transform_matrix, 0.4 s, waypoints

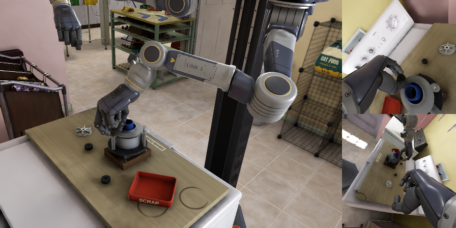R 480 -327 273, 0 0 -100, 22 98 0, 16, tips 17 25 107, 17 68 108, 6 43 74, -10 40 66, -22 39 60. L 555 1 143, 0 0 -100, -94 33 0, 18, tips 14 -30 124, 23 -63 125, 7 -63 125, -10 -41 58, -21 -40 53. Base. Camera 913 550 567, -64 -59 -49, -71 70 7
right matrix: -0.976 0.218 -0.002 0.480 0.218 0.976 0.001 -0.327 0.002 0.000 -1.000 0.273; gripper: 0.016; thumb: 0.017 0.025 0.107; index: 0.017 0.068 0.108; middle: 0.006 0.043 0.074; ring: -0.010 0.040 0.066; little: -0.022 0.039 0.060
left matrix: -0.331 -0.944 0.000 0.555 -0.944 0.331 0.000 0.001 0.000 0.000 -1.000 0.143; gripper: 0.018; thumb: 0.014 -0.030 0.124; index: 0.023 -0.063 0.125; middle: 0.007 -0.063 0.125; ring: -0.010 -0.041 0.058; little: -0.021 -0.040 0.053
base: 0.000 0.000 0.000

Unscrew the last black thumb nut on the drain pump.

right matrix: -0.976 0.218 -0.002 0.480 0.218 0.976 0.000 -0.327 0.002 -0.001 -1.000 0.273; middle: 0.006 0.043 0.075; ring: -0.011 0.040 0.066; little: -0.021 0.039 0.060
left matrix: 0.518 -0.855 -0.006 0.556 -0.855 -0.518 0.003 0.001 -0.006 0.004 -1.000 0.143; gripper: 0.003; thumb: 0.016 -0.037 0.122; index: 0.023 -0.058 0.124; middle: 0.006 -0.057 0.123; ring: -0.010 -0.042 0.056; little: -0.021 -0.040 0.052
